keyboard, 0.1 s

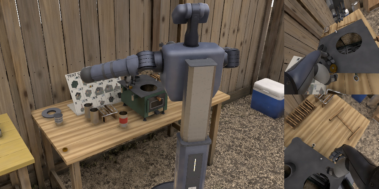R 142 853 1960, -56 79 -25, 59 60 54, 28, tips 15 25 124, 21 68 125, 4 69 125, -13 69 122, -28 71 109. L -78 895 1846, 0 100 0, -47 0 -88, 38, tips 15 -21 124, 24 -73 125, 6 -73 125, -10 -40 66, -22 -39 60. Base. Camera 1836, 0 46 89, 100 -1 0

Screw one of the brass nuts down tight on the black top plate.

R> x1 L> q3 x1
